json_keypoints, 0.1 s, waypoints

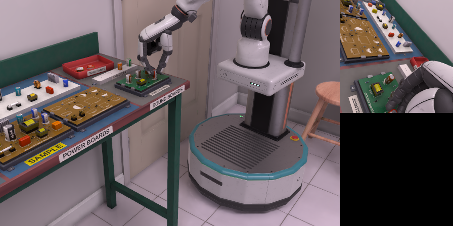R 694 4 875, 1 1 -100, 66 -75 0, 3, tips 22 55 176, 34 81 178, 9 78 178, -15 61 79, -32 59 72. Camera 1552 881 1377, -64 -60 -48, -69 72 1
{"arm": {"points": [693.0, 1.9, 995.4, 686.7, 12.2, 875.4, 701.9, -4.8, 875.3], "thumb": [22.0, 55.5, 176.0], "index": [34.3, 81.2, 177.8], "middle": [8.7, 78.0, 177.9], "ring": [-14.8, 60.8, 79.5], "little": [-31.6, 59.3, 72.2]}}

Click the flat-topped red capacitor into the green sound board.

{"arm": {"points": [692.9, 1.8, 998.3, 687.4, 11.1, 878.4, 700.7, -3.9, 878.3], "thumb": [23.0, 74.3, 169.2], "index": [31.2, 68.3, 173.1], "middle": [8.5, 70.2, 174.4], "ring": [-14.3, 61.2, 79.9], "little": [-31.0, 59.3, 72.3]}}
